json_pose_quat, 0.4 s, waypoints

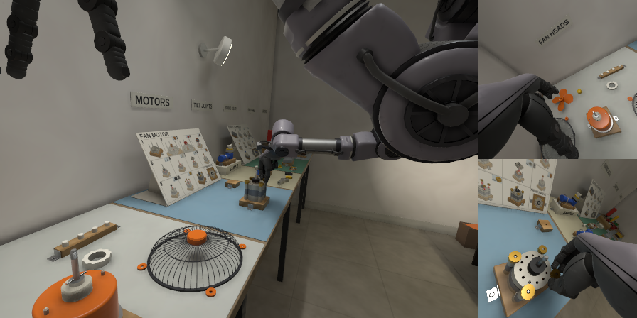R 435 -551 106, 0 -1 -100, 38 -93 1, 17, tips 15 31 124, 22 62 124, 5 63 125, -11 41 61, -27 38 55. L 602 157 394, 0 0 -100, -100 0 0, 96, tips 15 12 123, 26 -105 124, 5 -106 125, -16 -106 122, -40 -102 103. Base. Camera 406 342 360, 15 -97 -20, -99 -16 5
{"right": {"position": [0.435, -0.551, 0.106], "rotation": [0.004, 0.981, 0.192, -0.003], "gripper": 0.017, "thumb": [0.015, 0.031, 0.124], "index": [0.022, 0.062, 0.124], "middle": [0.005, 0.063, 0.125], "ring": [-0.011, 0.041, 0.061], "little": [-0.027, 0.038, 0.055]}, "left": {"position": [0.602, 0.157, 0.394], "rotation": [0.001, 0.707, -0.707, 0.000], "gripper": 0.096, "thumb": [0.015, 0.012, 0.123], "index": [0.026, -0.105, 0.124], "middle": [0.005, -0.106, 0.125], "ring": [-0.016, -0.106, 0.122], "little": [-0.040, -0.102, 0.103]}, "base": [0.000, 0.000, 0.000]}

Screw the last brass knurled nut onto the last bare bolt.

{"right": {"position": [0.434, -0.551, 0.106], "rotation": [0.002, 0.834, 0.552, 0.001], "gripper": 0.000, "thumb": [0.015, 0.035, 0.124], "index": [0.022, 0.060, 0.125], "middle": [0.005, 0.059, 0.126], "ring": [-0.011, 0.040, 0.066], "little": [-0.027, 0.037, 0.060]}, "left": {"rotation": [0.000, 0.707, -0.707, 0.000]}}
